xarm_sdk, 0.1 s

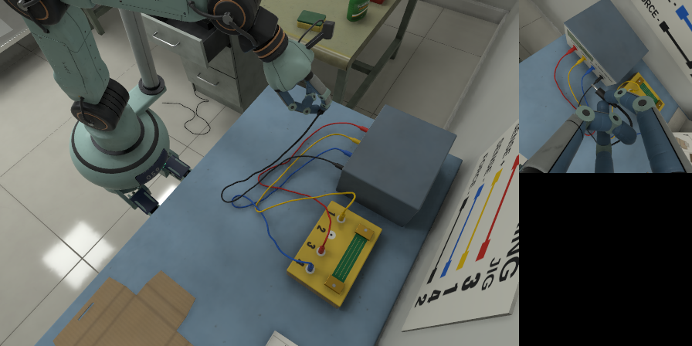R 545 192 248, 55 21 -81, 36 -93 0, 16, tips 0 28 101, 9 2 146, -10 2 146. Base. Camera 723 -209 744, -33 37 -87, 81 58 -6
arm.set_servo_cartesian([545.1, 192.4, 248.4, 180.0, -36.2, 21.0])
arm.set_gripper_position(93)
arm.move_thumb(0.0, 28.1, 101.4)
arm.move_index(8.7, 2.0, 145.5)
arm.move_middle(-10.2, 1.7, 146.3)
base.move(0.0, 0.0, 0.0)

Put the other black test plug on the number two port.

arm.set_servo_cartesian([579.0, 157.5, 269.4, 162.5, -36.3, 38.4])
arm.set_gripper_position(4)
arm.move_index(-0.9, 0.4, 140.5)
arm.move_middle(-0.4, 1.5, 142.3)
